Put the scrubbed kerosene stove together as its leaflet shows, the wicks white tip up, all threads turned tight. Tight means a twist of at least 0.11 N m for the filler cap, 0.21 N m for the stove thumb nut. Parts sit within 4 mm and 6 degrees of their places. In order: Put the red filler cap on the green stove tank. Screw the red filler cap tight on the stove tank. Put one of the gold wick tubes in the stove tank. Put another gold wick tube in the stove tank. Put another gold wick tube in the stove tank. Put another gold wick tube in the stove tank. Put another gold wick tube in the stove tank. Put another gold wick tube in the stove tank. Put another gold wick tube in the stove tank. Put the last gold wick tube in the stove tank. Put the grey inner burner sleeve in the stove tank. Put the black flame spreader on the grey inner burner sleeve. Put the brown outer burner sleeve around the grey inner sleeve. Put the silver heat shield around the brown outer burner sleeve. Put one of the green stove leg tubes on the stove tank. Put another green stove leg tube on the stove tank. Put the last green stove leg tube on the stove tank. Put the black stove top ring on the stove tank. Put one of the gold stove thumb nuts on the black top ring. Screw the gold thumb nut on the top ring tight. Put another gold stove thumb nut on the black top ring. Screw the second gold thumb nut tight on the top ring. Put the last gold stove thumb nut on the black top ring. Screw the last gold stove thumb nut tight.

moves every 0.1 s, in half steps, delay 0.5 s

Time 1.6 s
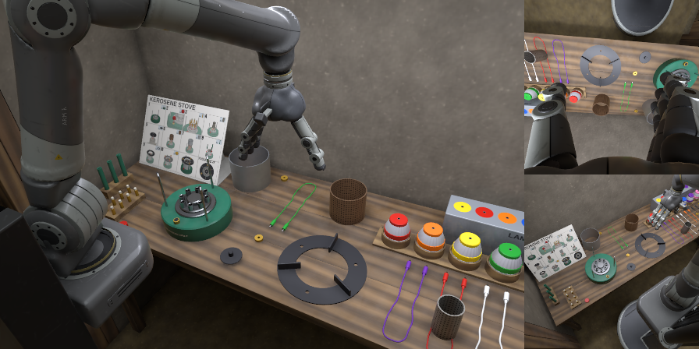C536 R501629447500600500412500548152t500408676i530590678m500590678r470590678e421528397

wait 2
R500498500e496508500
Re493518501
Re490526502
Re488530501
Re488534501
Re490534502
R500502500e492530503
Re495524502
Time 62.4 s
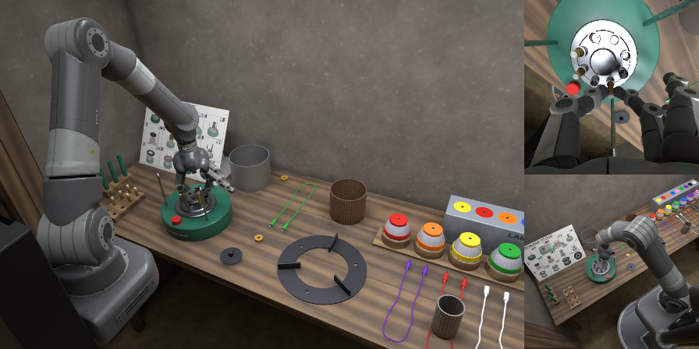C536 R430706515501600500596499528006t500482676i530595677m500512678r470608670e399561458

Rt500506498m500491497
R500502500t500502499m500497499
Rt500499500m500501500
R500502500t500498500m500502500
Rt500496500m500503499
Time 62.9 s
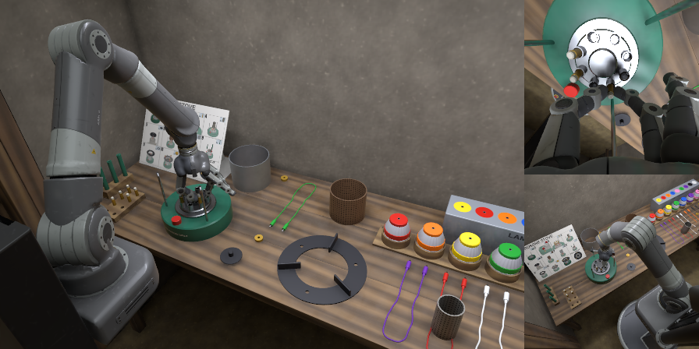C536 R430708515502600500596498528006t500482676i530595677m500512678r470608670e399562460

Rt500495500m500504499
Rt500494500i500514492m500508500r500508494
Rt500497500i500521488r500512491
Ri500522486r500512491
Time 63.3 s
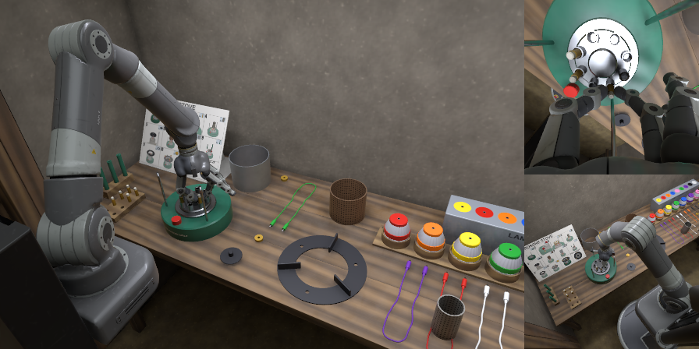C536 R430709515502600500596498528009t500481676i530595677m500514679r470608670e399563460

R500496500t500497500i500514490m500504500r500508493
R500476500t500494500m500506500r500505495
R497450501i500508493r500505496
R485428504499504502500i500505496m500504500
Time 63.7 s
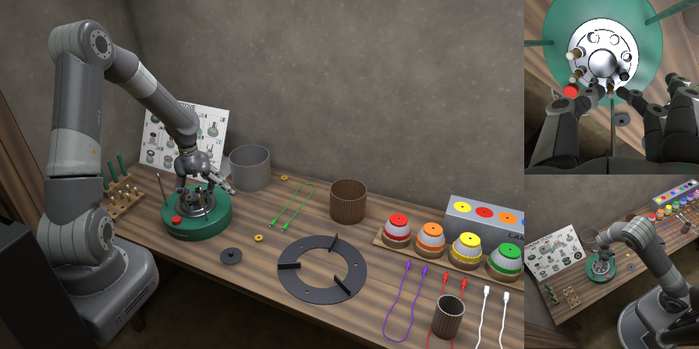C536 R430709515502600500596498528020t500476676i530602673m500520678r470612668e399563460

R469414509499508502500i500505496
R449416517500510500500i500503497r500504496
R431426521498514499500
R418440526497516501500i500502498r500504497
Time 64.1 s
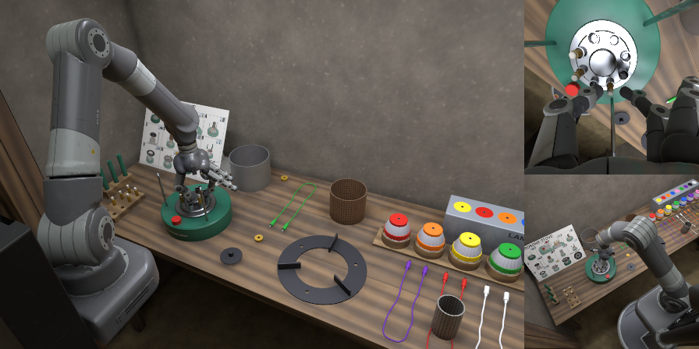C536 R430705515502600501596498528030t500472676i530619662m500526678r470619662e399561458

R410452531500516500500i500504496r500505496
R405464533500514500500i500504496r500503497
R400472530499512502500
R399484532499512502500
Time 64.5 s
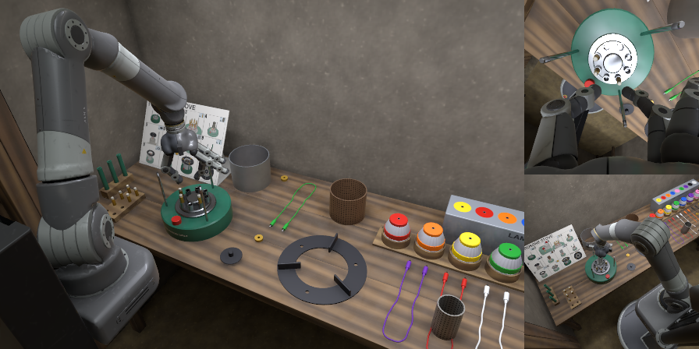C536 R421687517501600501598499521035t500470676i530623659m500528678r470622660e394554448

R399492532500514500500i500503497r500503497
R399502532500514500500
R399512532499512502500i500503497
R401522533499512502500i500505496
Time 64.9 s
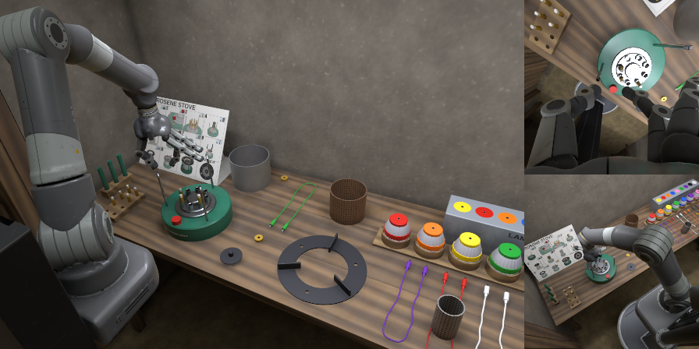C536 R401677523501600500600499510035t500470676i530622659m500529678r470624658e386551444

R403532532502512501500
R407544529502514501500i500503497
R415554526502514501500
R425568525502514501500
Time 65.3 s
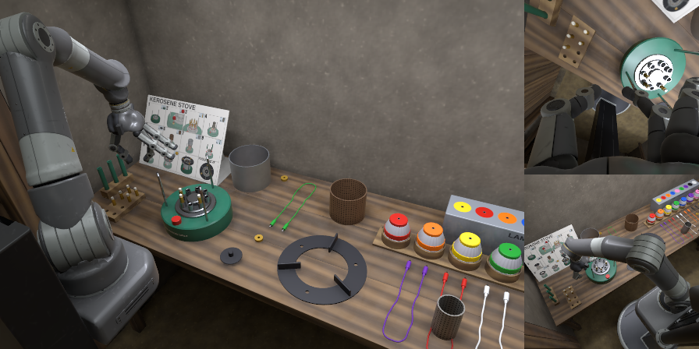C536 R382675529501600500600499500035t500470676i530621660m500529678r470622659e377554446

R433580522501512503500
R447590516502512501500
R462594512502512501500
R478586509504508502500r500503497
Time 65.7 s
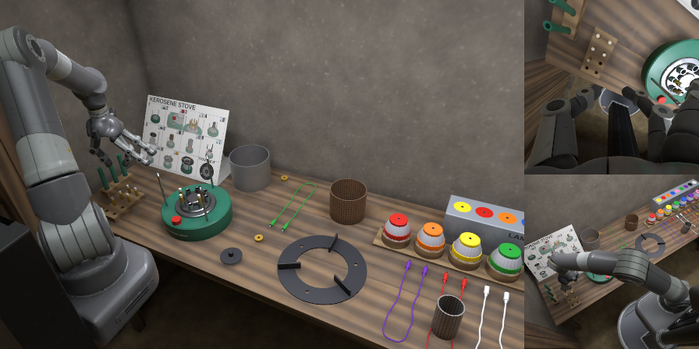C536 R360682536501600499600499490035t500470676i530625657m500529678r470623659e366562452

R488576505504504502500
R497560501502502501500
R500544500
R502526501
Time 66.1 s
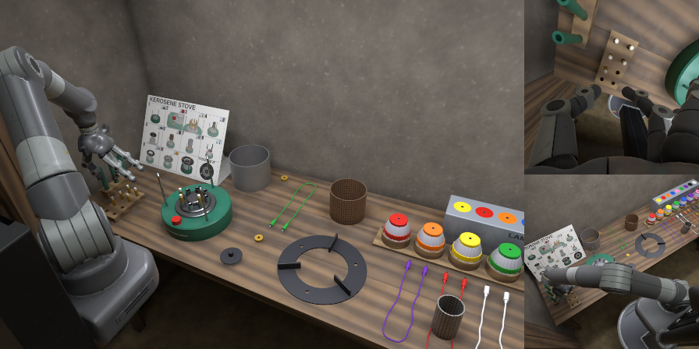C536 R344702541501600499598499479035t500470676i530625657m500529678r470623659e356574461

R502512501
hold
R501500498
hold
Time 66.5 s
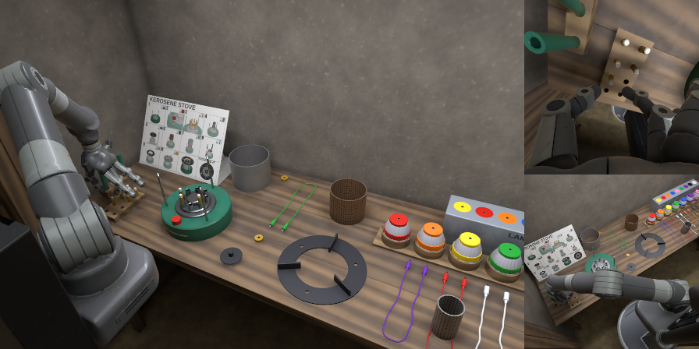C536 R341717542501600500597499476035t500470676i530625657m500529678r470622659e352584466

hold
R502520501t500504500m500495500r500502498
R501538503t500505500m500494500
R501538503t500505500m500494500
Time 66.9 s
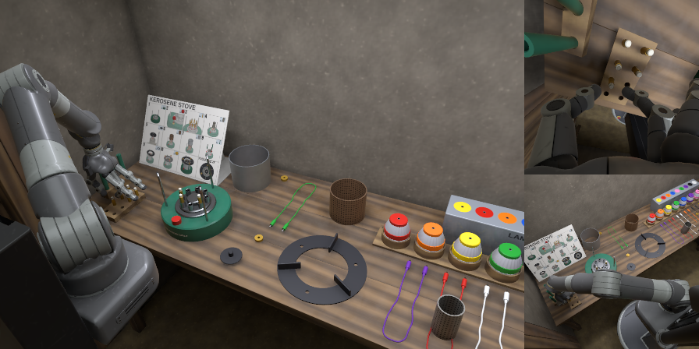C536 R341719542500600500597500476035t500470676i530625657m500529678r470622659e352586468

R500526500t500505500m500494500r500503497
R501512498t500505500m500494500
Rt500505500m500494500
R500500500t500505500m500494500
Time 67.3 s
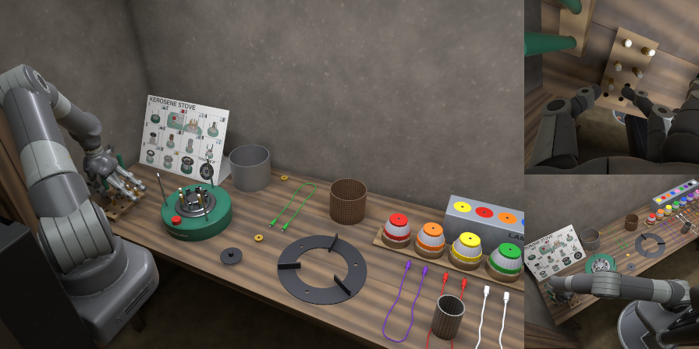C536 R341721542500600500597500476034t500470676i530625657m500528678r470622659e352587468

Rt500505500m500494500
Rt500505500m500494500
Rt500505500m500494500
Rt500502499i500499501m500496498
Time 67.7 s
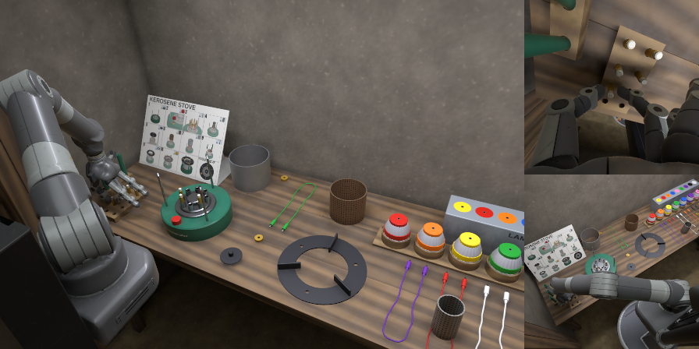C536 R342727542500600500597500476020t500476676i530625657m500520678r470621660e352591470

Rt500504498i500495504m500492496r500502499
Rt500507497i500493506m500488494r500497502
Rt500507497i500492506r500493506
R500498500t500508497i500492506m500487495r500492506
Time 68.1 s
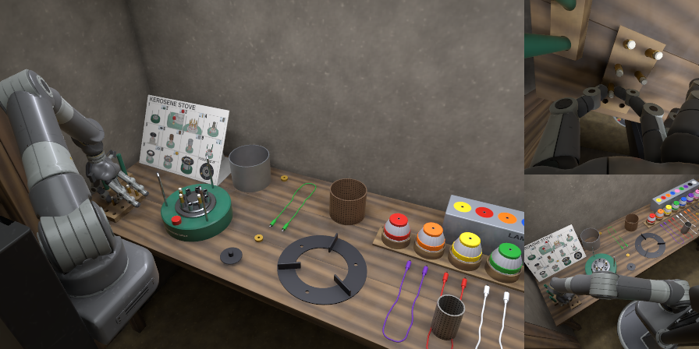C536 R341727542500600500597500476009t500482676i530625657m500514679r470621661e352591470

R500482500i500492506m500488495r500492506
R500464500i500492505r500492505
R503452499i500492505r500492505
R506444496498496499500i500492505r500492505
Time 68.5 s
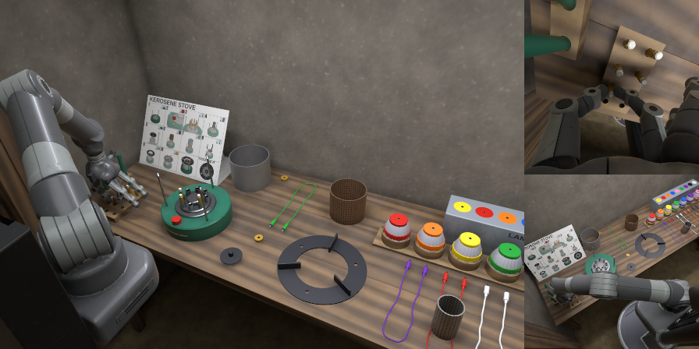C536 R341727542500600500597500476007t500482676i530621660m500513678r470620661e352591470

R517428493499488497500i500492505r500492505
R529414488501480498500i500492505r500494503
R545412482500472500500i500492504
R555416481498468499500i500494503r500498501
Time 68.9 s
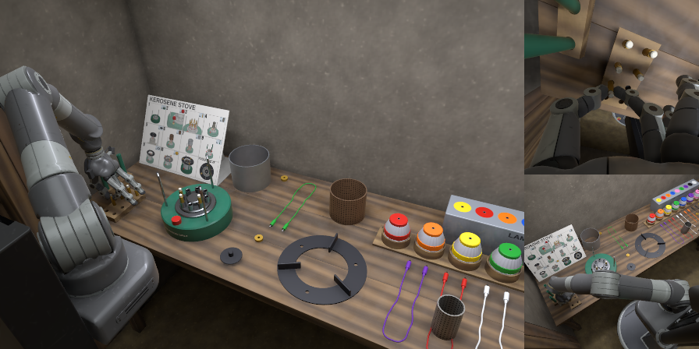C536 R341721542500600500597500476006t500482676i530610668m500512678r470609669e352588469

R561422477498466499500r500496501
R567428473498468499500
R573434472499468497500
R577438472499470497500i500499500r500498501
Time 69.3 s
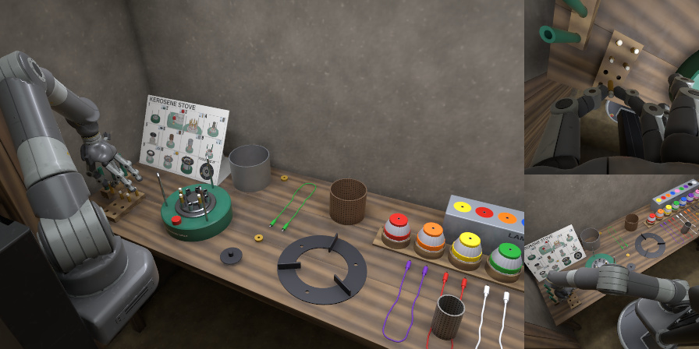C536 R345707541501600501599499485006t500482676i530601673m500512678r470601674e355578463

R581444469496470498500
R584450466496470498500
R588458468499468497500
R589464466499468497500
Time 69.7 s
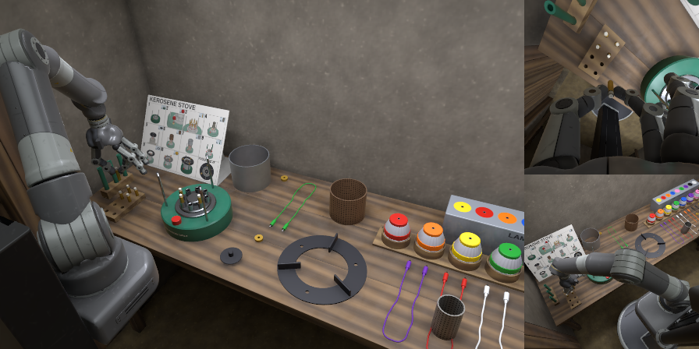C536 R360688535501600501599498512006t500482676i530596676m500512678r470596675e366564455

R591474466499468497500
R594484465500466500500
R595500463500464500500
R594514465499462497500
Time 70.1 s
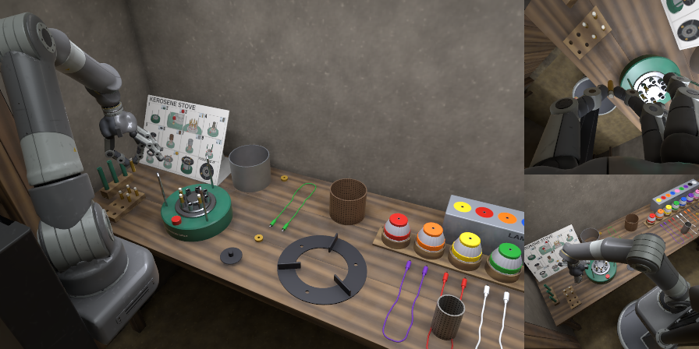C536 R376677529502600501595498532006t500482676i530595676m500512678r470594676e377554446

R586536467499460497500
R574558473499460497500
R558576478501464498500e519516534
R539584484501470498500
